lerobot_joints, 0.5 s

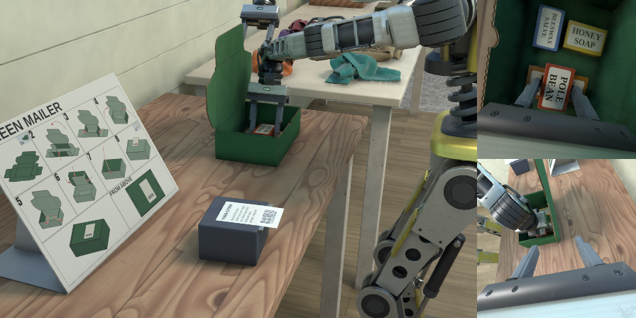R joints 83 35 -81 43 127 -87 -87, 581 -205 228, -5 70 -71, 100 7 -1, 69. L joints 71 -23 -102 25 76 -87 146, 485 -47 33, -2 31 -95, 100 7 0, 60. Torso joints 437. Base. Camera -26 1405 612, 35 -85 -40, -93 -38 0
{"right_j1.pos": 83.0, "right_j2.pos": 34.5, "right_j3.pos": -80.8, "right_j4.pos": 43.5, "right_j5.pos": 127.0, "right_j6.pos": -86.6, "right_j7.pos": -86.8, "right_grip.pos": 62, "left_j1.pos": 71.0, "left_j2.pos": -23.1, "left_j3.pos": -102.1, "left_j4.pos": 25.1, "left_j5.pos": 76.0, "left_j6.pos": -87.4, "left_j7.pos": 146.5, "left_grip.pos": 54, "t1.pos": 436.7, "forward.pos": 0.0, "left.pos": 0.0, "turn_left.pos": 0.0}

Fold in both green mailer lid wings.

{"right_j1.pos": 83.2, "right_j2.pos": 34.6, "right_j3.pos": -80.7, "right_j4.pos": 43.6, "right_j5.pos": 127.1, "right_j6.pos": -86.8, "right_j7.pos": -86.6, "right_grip.pos": 62, "left_j1.pos": 77.1, "left_j2.pos": -18.9, "left_j3.pos": -103.4, "left_j4.pos": 35.5, "left_j5.pos": 81.3, "left_j6.pos": -90.7, "left_j7.pos": 151.1, "left_grip.pos": 54, "t1.pos": 434.2, "forward.pos": 0.0, "left.pos": 0.0, "turn_left.pos": 0.0}
